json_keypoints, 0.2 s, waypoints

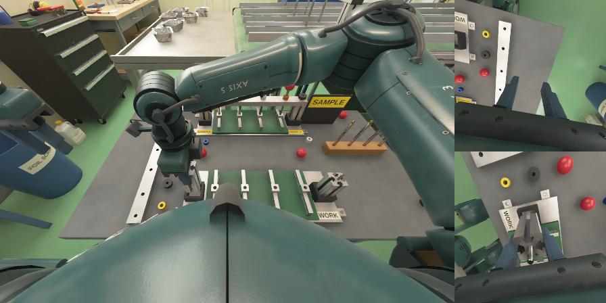R 304 100 141, 0 -1 -100, 100 -1 0, 40. L 310 370 231, 0 0 -100, 0 100 0, 41. Base. Head 0 52. Camera 105 1 477, 62 0 -78, 0 -100 0
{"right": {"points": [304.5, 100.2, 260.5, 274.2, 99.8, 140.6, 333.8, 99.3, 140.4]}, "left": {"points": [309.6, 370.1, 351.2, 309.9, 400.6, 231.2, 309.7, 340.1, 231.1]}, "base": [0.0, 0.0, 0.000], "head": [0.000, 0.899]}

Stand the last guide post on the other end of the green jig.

{"right": {"points": [303.9, 101.8, 246.7, 293.2, 101.9, 126.8, 313.4, 101.7, 126.7]}, "left": {"points": [310.2, 370.1, 351.9, 310.5, 400.1, 231.9, 310.3, 339.6, 232.0]}, "base": [-0.4, -0.3, 0.000]}
